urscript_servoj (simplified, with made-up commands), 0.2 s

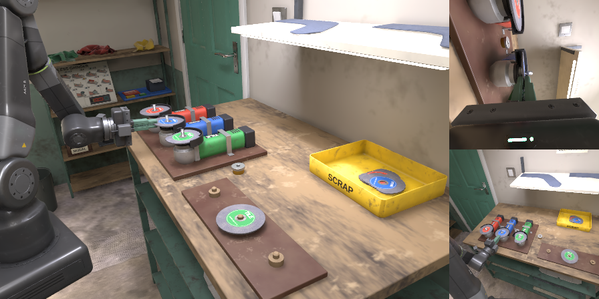R joints -32 31 122 56 -68 68, 502 33 102, 94 -32 -11, 10 -3 99, 2. Torso joints 360. Base. Camera -54 -884 474, 62 67 -42, 71 -70 -7
servoj([-0.5607, 0.5453, 2.1260, 0.9836, -1.1813, 1.1782])
rq_move(250)
set_torso([0.360])
set_base([0.000, 0.000, 0.0000])

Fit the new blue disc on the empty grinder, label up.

servoj([-0.5666, 0.5494, 2.1291, 0.9893, -1.1850, 1.1818])
rq_move(254)
set_base([0.000, 0.000, -0.0002])
